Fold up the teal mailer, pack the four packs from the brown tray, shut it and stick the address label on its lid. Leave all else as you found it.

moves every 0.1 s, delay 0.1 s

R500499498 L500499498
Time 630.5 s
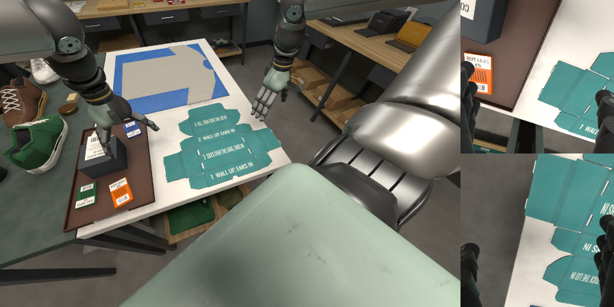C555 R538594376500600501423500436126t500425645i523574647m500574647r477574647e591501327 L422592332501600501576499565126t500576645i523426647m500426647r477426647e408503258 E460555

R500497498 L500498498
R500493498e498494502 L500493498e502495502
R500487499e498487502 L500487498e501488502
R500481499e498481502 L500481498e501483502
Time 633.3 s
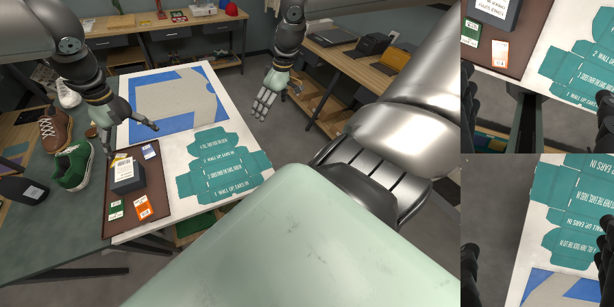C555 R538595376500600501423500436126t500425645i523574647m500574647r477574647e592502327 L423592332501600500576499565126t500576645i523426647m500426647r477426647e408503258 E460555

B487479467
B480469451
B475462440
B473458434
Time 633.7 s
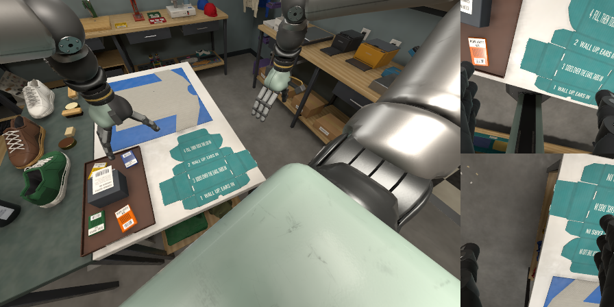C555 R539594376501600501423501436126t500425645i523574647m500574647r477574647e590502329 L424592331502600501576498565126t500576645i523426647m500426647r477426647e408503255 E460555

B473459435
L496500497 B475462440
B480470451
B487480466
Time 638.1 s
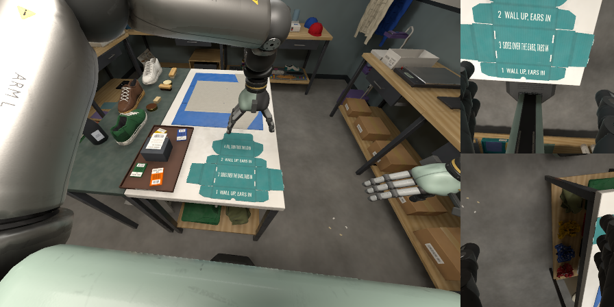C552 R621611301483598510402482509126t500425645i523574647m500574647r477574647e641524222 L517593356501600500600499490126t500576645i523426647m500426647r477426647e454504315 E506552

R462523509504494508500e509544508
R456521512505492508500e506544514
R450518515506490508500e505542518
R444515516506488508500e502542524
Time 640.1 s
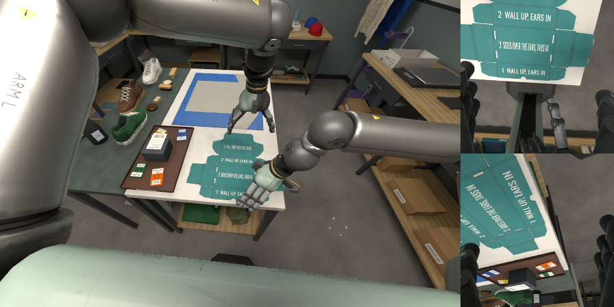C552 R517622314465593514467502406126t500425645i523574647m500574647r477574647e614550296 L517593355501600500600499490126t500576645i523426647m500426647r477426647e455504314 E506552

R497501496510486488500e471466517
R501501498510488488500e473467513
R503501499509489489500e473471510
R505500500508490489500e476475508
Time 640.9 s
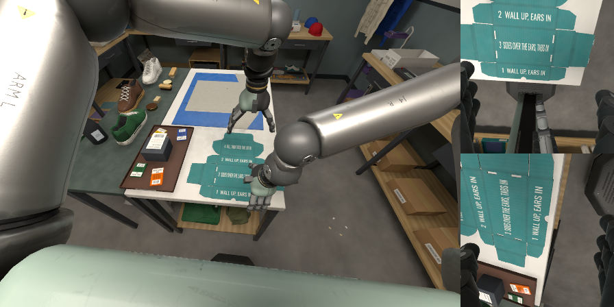C552 R520622314489595530507531405126t500425645i523574647m500574647r477574647e591523306 L517593355501600500600499490126t500576645i523426647m500426647r477426647e455504314 E506552

R505498501504496495500e490490500
R503499501502497496500e494494500
R501499500
hold
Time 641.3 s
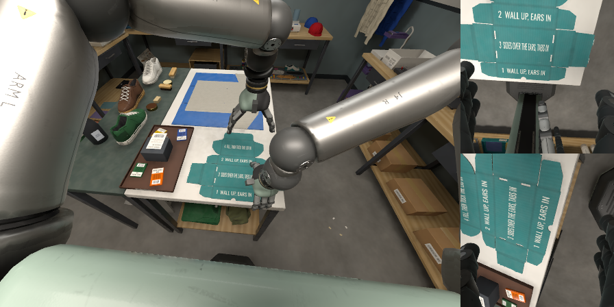C552 R522622315494593535515536408126t500425645i523574647m500574647r477574647e587519306 L517593355501600500600499490126t500576645i523426647m500426647r477426647e455504314 E506552

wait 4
R499499498
hold
R499499498
hold
hold
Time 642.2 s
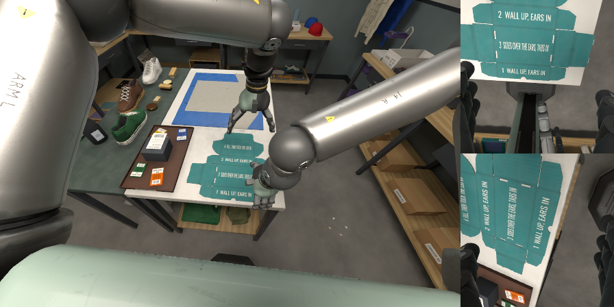C552 R522622315494594535515535408126t500425645i523574647m500574647r477574647e586518306 L517593355501600500600499490126t500576645i523426647m500426647r477426647e455504314 E506552

R499509499t500502500i500498500m500498500r500498500 L496509503500493500500
R499520499t500506500i500494500m500494500r500494500 L492519509500486500500
R499529499501500500500t500509500i500491500m500491500r500491500 L488528514500480500500
R499533499t500510500i500490500m500490500r500490500 L486532517500475500500
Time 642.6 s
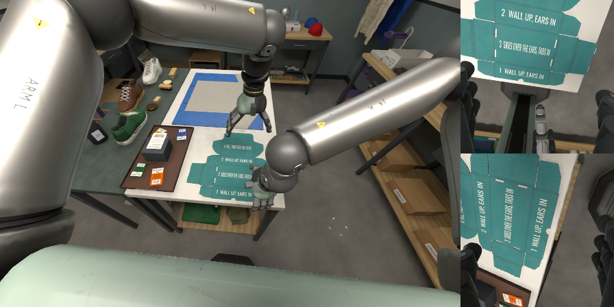C552 R522626315494594535515535408126t500427645i523571647m500571647r477571647e585522308 L516597358501600500600499501126t500576645i523426647m500426647r477426647e454507317 E506552

R499532499t500510500i500490500m500490500r500490500e494526508 L484536519501472500500
R499530498t500508500i500490500m500490500r500490500 L483539520501470500500
R499524498t500506499i500489499m500489499r500489499 L483540520501469500500
R500517498t500506499i500489499m500489499r500489499 L483541521501469500500
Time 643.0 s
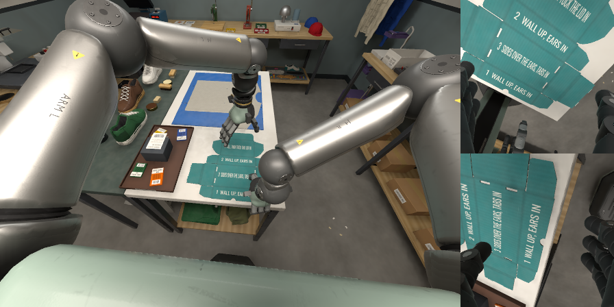C552 R522641315494593536515536408099t500439646i523557647m500557647r477557647e582533312 L508615367501600500589500546126t500576645i523426647m500426647r477426647e452519322 E506552

R500508499t500506500i500489500m500489500r500489500 L484540521501469500500
Rt500508499i500489500m500489500r500489500 L484540520500469500500
Rt500509499i500489500m500489500r500489500 L484540520500469500500
Rt500510500i500489500m500489500r500489500 L483541521501469500500
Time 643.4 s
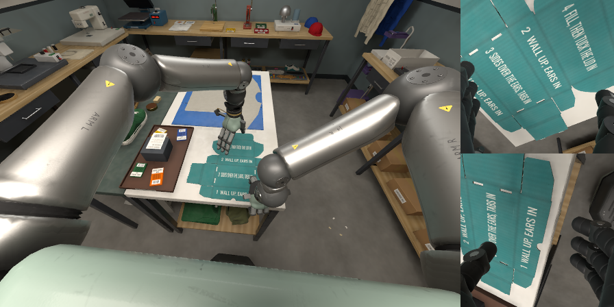C552 R522645315494593536515536408079t500446645i523543646m500543646r477543646e582537312 L501633377500600499558500582126t500576645i523426647m500426647r477426647e452534326 E506552

Rt500510500i500489500m500489500r500489500 L484539520501470500500
Rt500510500i500495500m500495500r500495500 L485539519501471500500
Rt500510500i500495500m500495500r500495500 L489538514501478500500
Rt500510500i500496500m500496500r500496500 L493534508501487500500
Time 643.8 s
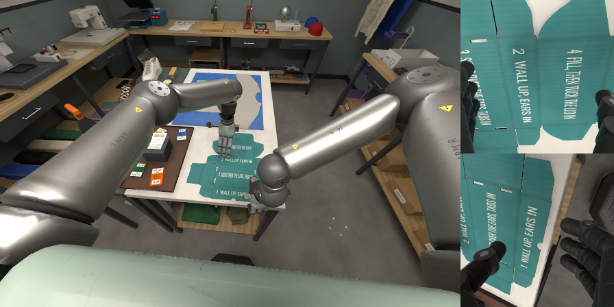C552 R522645315494593536515536408058t500457645i523533646m500533646r477533646e582537312 L495651386500600499517500598126t500576645i523426647m500426647r477426647e457550326 E506552

Rt500511500 L497528503501494500500
Rt500504500 L499521500501498500500
Rt500512498i500492499m500492499r500492499 L499511498
Rt500502500i500499500m500499500r500499500
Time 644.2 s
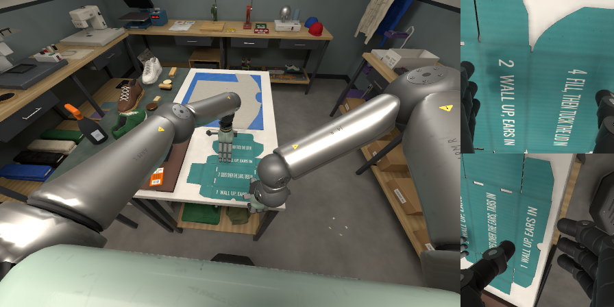C552 R522645315494593536515536408046t500466645i523530647m500530647r477530647e582537312 L493663388500600500509500600126t500576645i523426647m500426647r477426647e464562323 E506552

Rt500503500i500499500m500499500r500499500 L499499497
Rt500499501i500503501m500503501r500503501
Ri500502500m500502500r500502500
hold
L498498496
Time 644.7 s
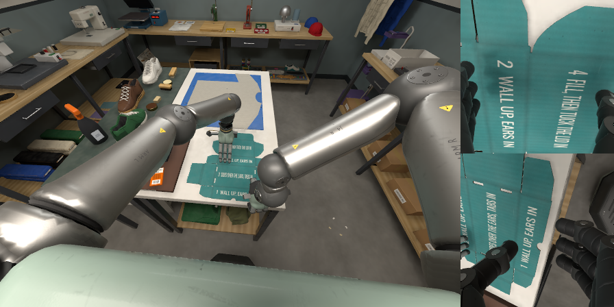C552 R522645315494593536515536408041t500469645i523529647m500529647r477529647e582537312 L493663388500600500509500600126t500576645i523426647m500426647r477426647e465563323 E506552

L498498494
hold
hold
hold
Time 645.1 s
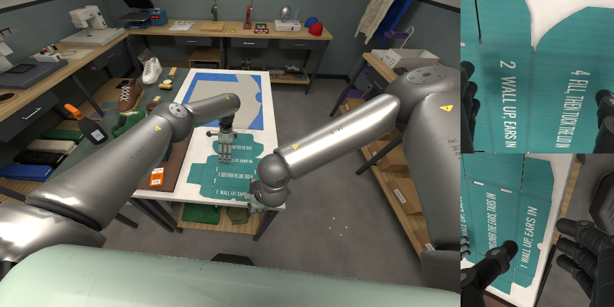C552 R522645315494593536515536408042t500469645i523529646m500529646r477529646e582537312 L493663387500600500509500600126t500576645i523426647m500426647r477426647e463562324 E506552

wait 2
L498501497
L498503498
L498504498
L499504498
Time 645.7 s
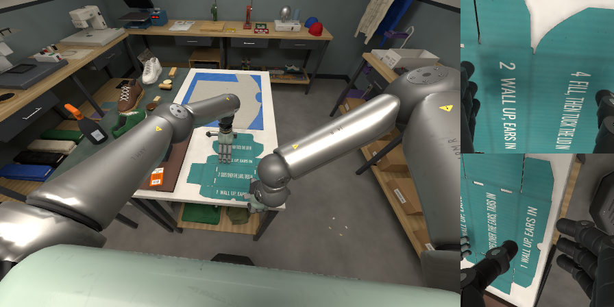C552 R522645315494593536515536408042t500469645i523529646m500529646r477529646e582537312 L493664387500600500509500600126t500576645i523426647m500426647r477426647e463563323 E506552

L499504498
L499504497
L499504497500501500500
L499504497
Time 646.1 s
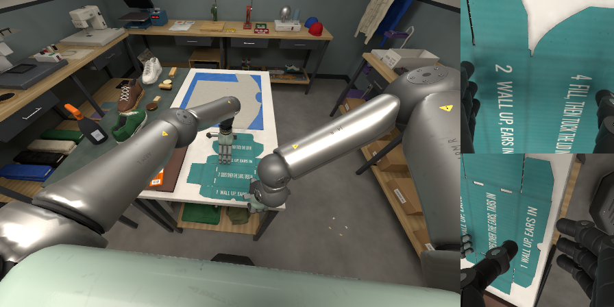C552 R522645315494593536515536408042t500469645i523529646m500529646r477529646e582537312 L493666388500600500509500600126t500576645i523426647m500426647r477426647e466565322 E506552

L499504498
L498504498
L498503497
L498503498
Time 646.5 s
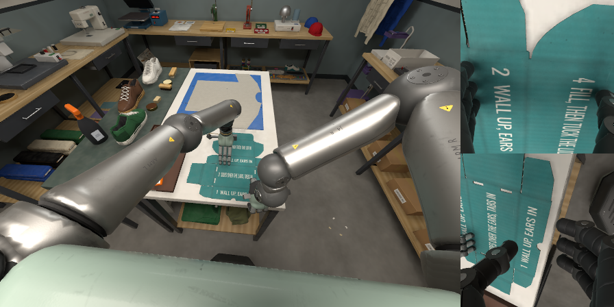C552 R522645315494593536515536408042t500469645i523529646m500529646r477529646e582537312 L493668388500600500510500600126t500576645i523426647m500426647r477426647e469568321 E506552

L498505498
L499498496
hold
hold
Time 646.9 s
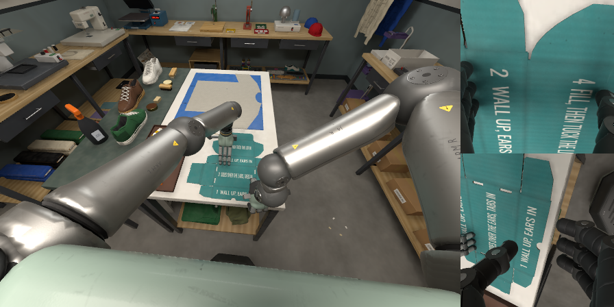C552 R522645315494593536515536408042t500469645i523529646m500529646r477529646e582537313 L493669389500600500510500600126t500576645i523425646m500425646r477425646e470569321 E506552

L498499497
hold
hold
R499504496502499500500 L498501497
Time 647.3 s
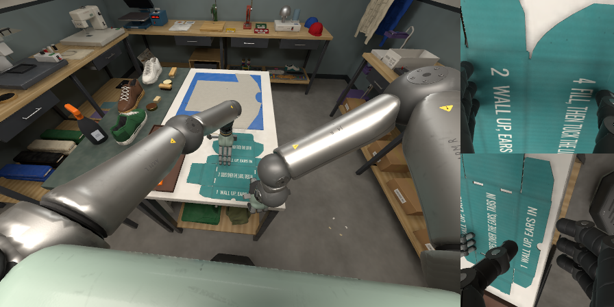C552 R522645315494593536515536408042t500469645i523529646m500529646r477529646e582537312 L493669388500600500510500600126t500576645i523426646m500425646r477425646e469569320 E506552

R499508492503498501500 L498503497
R499510490503498501500 L499505496
R499511491503498501500 L499507495
R498512491504497501500 L500508491
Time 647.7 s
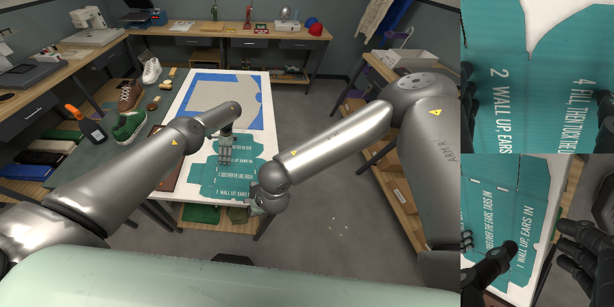C552 R522647313493592538516539409042t500469645i523529646m500529646r477529646e581541313 L493669388500600500510500600126t500576645i523425646m500425646r477425646e470570320 E506552

R498513490504497500500 L502508485m500501501
R499512490505497500500 L505508479t500498501r500501501
R498512490505497501500 L507508476i500501500
R498510491504498501500 L508508476501499500500t500496501m500501500
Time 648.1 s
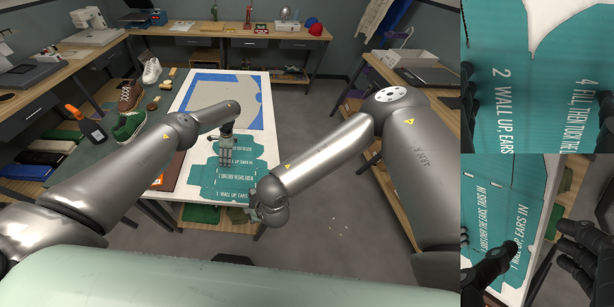C552 R521653309490589544520545413042t500469645i523529646m500529646r477529646e578548315 L494669385500600499510501600126t500578644i523426647m500426647r477426646e464567323 E506552

R500508493503498501500e504517498 L509508476t500496502e481504503
R500507493502498501500e509519497 L508508478t500495502r500501500e484506501
R500506494502499500500e508519498 L507507482i500500501
R499503496501499500500e505511497 L504507487t500494503
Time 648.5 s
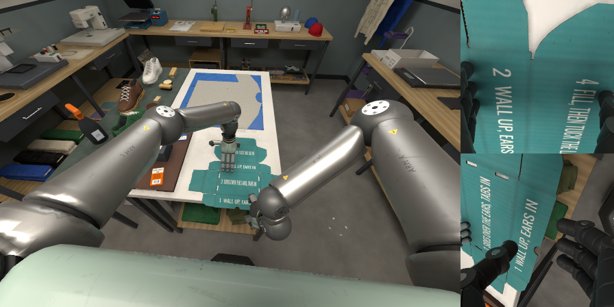C552 R521657306487587548522549416042t500469645i523529646m500529646r477529646e578555314 L497669377500600499508501600126t500578644i523426646m500426647r477426647e456565325 E506552

Re503502499
Lt500494503
R500499499 Lt500493503
hold
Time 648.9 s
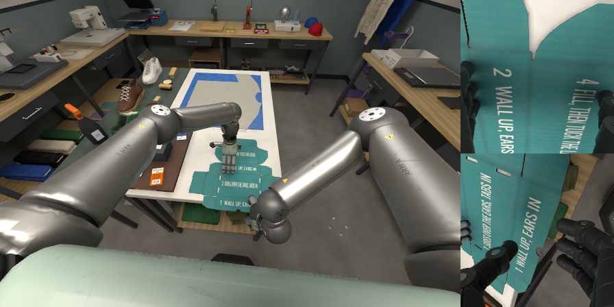C552 R521658306487587548523550416042t500469645i523529646m500529646r477529646e579558314 L498669375500600499509501600126t500578644i523426647m500426647r477426647e454565326 E506552

Lt500492503
L501506495
L500498495
L500490497t500492503i500500499
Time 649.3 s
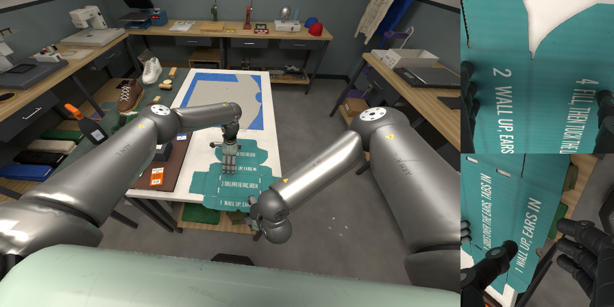C552 R521658305487587548523550416042t500469645i523529646m500529646r477529646e579558314 L498669375500600499509501600126t500576645i523426647m500426647r477426647e454565326 E506552

L500484510
L500485522t500501500m500499500r500499500
L500498523500501500500t500504498i500499500
L500512518t500505498
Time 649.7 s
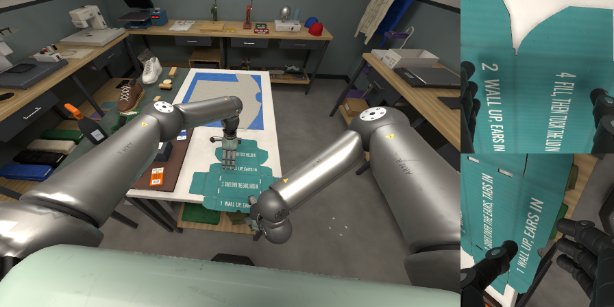C552 R521658305487587548523550416042t500469645i523529646m500529646r477529646e579558314 L498664380500600500509500600126t500571647i523426646m500426647r477426647e457563325 E506552

L501515511e542521481
L502512504502500500500e523516487
L498508499e509511493
Lt500502499m500501500r500502500e504508496
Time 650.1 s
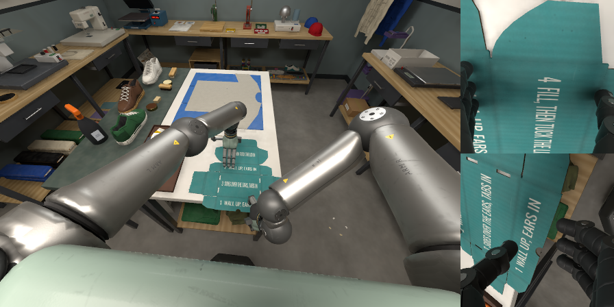C552 R521658306487587548523550416042t500469645i523529646m500529646r477529646e578558314 L498669386500600500510500600126t500574645i523425646m500424646r477424646e472570320 E506552

Li500502500m500502500
hold
R499500499 Lt500501500m500502501r500502501
R498509500 Li500502501
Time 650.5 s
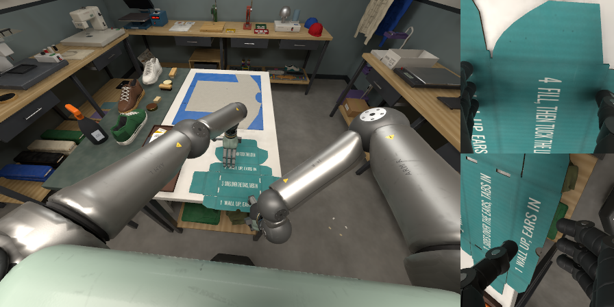C552 R521659306487587548523550416042t500469645i523529646m500529646r477529646e579558314 L498669386500600500510500600126t500576645i523425646m500425646r477425646e473571319 E506552

R497521503e515520492
R497527509500501500500e523526489
R499526514e525521487
R500516519e524510489 Lr500503502
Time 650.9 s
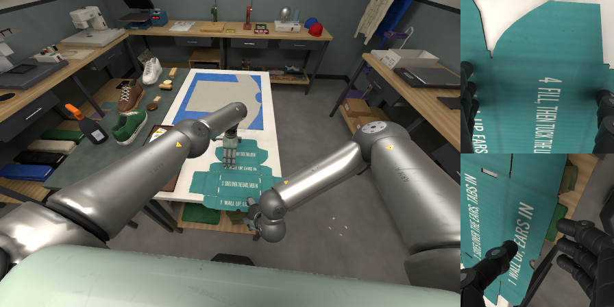C552 R521666308488587548522550416042t500469645i523529646m500529646r477529646e584565312 L499669386500600500510500600126t500576645i523425646m500425646r477425646e473570319 E506552

R501504522e521502490 Li500502502m500503502
R500494515e517500492
R500489506e511500494
R504484503499502500500e508497496 Li500503501m500503501r500504501
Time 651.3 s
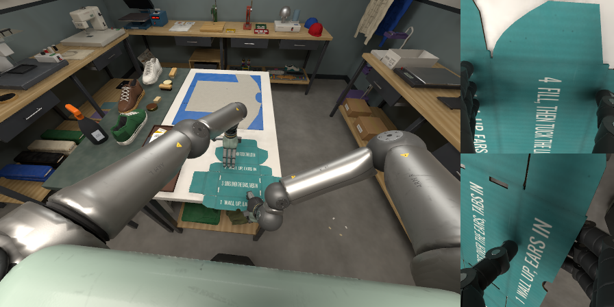C552 R521669316487587548522550416042t500469645i523530646m500529646r477529646e592569307 L498669386500600500510500600126t500576645i523425647m500425647r477425647e473571319 E506552

R508480504498505500500e506490500
R509473507496507499500i500497500
R509467510495509499500e493469508 Li500502500
R507462514494511498500e491461511 Lt500499500
